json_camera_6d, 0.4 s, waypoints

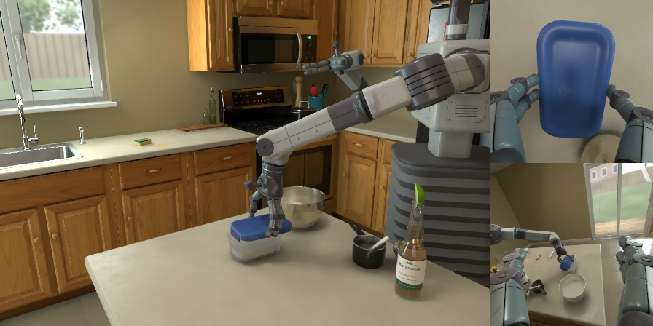R 292 -359 1397, -67 29 -68, -72 -1 70, 126, tips 0 -75 146, 12 74 147, -12 74 147. L 49 171 1062, -18 95 24, -50 -30 81, 92, tips 0 58 146, 12 -51 147, -12 -51 147. Camera 553, -2 -96 -27
{"right": {"position": [0.292, -0.359, 1.397], "rotation": [-0.197, -0.958, -0.210, -0.715, -0.006, 0.699], "gripper": 0.126, "thumb": [0.000, -0.075, 0.146], "index": [0.012, 0.074, 0.147], "middle": [-0.012, 0.074, 0.147]}, "left": {"position": [0.049, 0.171, 1.062], "rotation": [-0.848, -0.024, -0.529, -0.499, -0.300, 0.813], "gripper": 0.092, "thumb": [0.000, 0.058, 0.146], "index": [0.012, -0.051, 0.147], "middle": [-0.012, -0.051, 0.147]}}

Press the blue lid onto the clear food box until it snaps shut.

{"right": {"position": [0.293, -0.360, 1.397], "rotation": [-0.195, -0.958, -0.210, -0.715, -0.007, 0.699], "gripper": 0.126, "thumb": [0.000, -0.075, 0.146], "index": [0.012, 0.074, 0.147], "middle": [-0.012, 0.074, 0.147]}, "left": {"position": [0.040, 0.188, 1.080], "rotation": [-0.845, -0.035, -0.533, -0.497, -0.313, 0.809], "gripper": 0.077, "thumb": [0.000, 0.036, 0.146], "index": [0.012, -0.033, 0.146], "middle": [-0.012, -0.034, 0.147]}}
